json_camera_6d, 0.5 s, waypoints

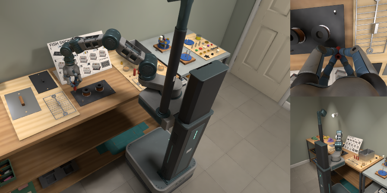R -484 -86 1465, -6 76 65, -97 -19 13, 13, tips 0 -16 157, 15 0 157, 0 16 157, -18 0 157. Base. Camera 1063, 9 -73 -68
{"arm": {"position": [-0.484, -0.086, 1.465], "rotation": [-0.226, 0.626, -0.746, -0.972, -0.194, 0.132], "gripper": 0.013, "thumb": [0.000, -0.016, 0.157], "index": [0.015, 0.000, 0.157], "middle": [0.000, 0.016, 0.157], "ring": [-0.018, 0.000, 0.157]}, "base": [0.000, 0.000, 0.000]}

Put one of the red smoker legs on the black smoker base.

{"arm": {"position": [-0.485, -0.081, 1.470], "rotation": [-0.227, 0.626, -0.746, -0.972, -0.195, 0.132], "gripper": 0.000, "thumb": [0.000, -0.003, 0.150], "index": [-0.002, 0.000, 0.147], "middle": [0.002, -0.007, 0.143], "ring": [0.006, 0.000, 0.143]}, "base": [0.000, 0.000, 0.000]}
